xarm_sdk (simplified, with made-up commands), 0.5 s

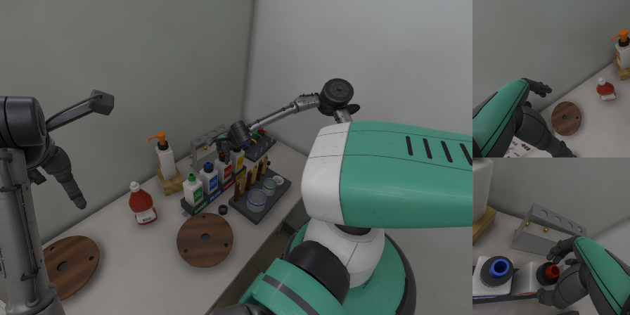R 541 -130 181, 1 0 -100, 90 -43 1, 53, tips 15 13 124, 24 80 126, 7 81 125, -10 40 66, -22 39 59. L 481 352 472, 0 -1 -100, -100 0 0, 96, tips 15 12 123, 23 -106 124, 6 -106 125, -11 -40 71, -21 -38 69. Base. Camera 97 348 800, 45 -57 -69, -74 -67 7
right.set_servo_cartesian([541.2, -130.5, 181.3, 179.7, 0.0, 64.5])
right.set_gripper_position(467)
right.move_thumb(15.3, 12.9, 124.2)
right.move_index(23.8, 80.3, 125.6)
right.move_middle(6.6, 80.9, 125.3)
right.move_ring(-9.7, 40.0, 66.0)
right.move_little(-21.6, 39.4, 59.2)
left.set_servo_cartesian([481.4, 351.9, 471.7, 179.9, -0.5, -90.0])
left.set_gripper_position(850)
left.move_thumb(15.1, 12.2, 123.0)
left.move_index(23.2, -105.5, 124.3)
left.move_middle(5.9, -106.2, 125.3)
left.move_ring(-10.5, -39.9, 71.2)
left.move_little(-21.3, -37.6, 69.2)
base.move(0.0, 0.0, 0.0)

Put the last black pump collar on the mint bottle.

right.set_servo_cartesian([541.2, -131.7, 198.8, 179.7, 0.0, 64.5])
right.set_gripper_position(466)
right.move_thumb(15.3, 13.0, 124.2)
right.move_index(24.2, 80.2, 124.9)
right.move_middle(6.5, 81.6, 125.4)
right.move_ring(-9.7, 39.9, 65.9)
right.move_little(-21.3, 39.4, 59.0)
left.set_servo_cartesian([479.7, 335.2, 461.5, 179.9, -0.5, -89.3])
left.set_gripper_position(706)
left.move_thumb(15.1, 0.7, 124.2)
left.move_index(23.7, -90.2, 125.1)
left.move_middle(5.9, -94.0, 125.3)
left.move_ring(-10.2, -40.0, 66.4)
left.move_little(-21.5, -39.1, 59.7)
base.move(0.0, 0.1, 0.0)
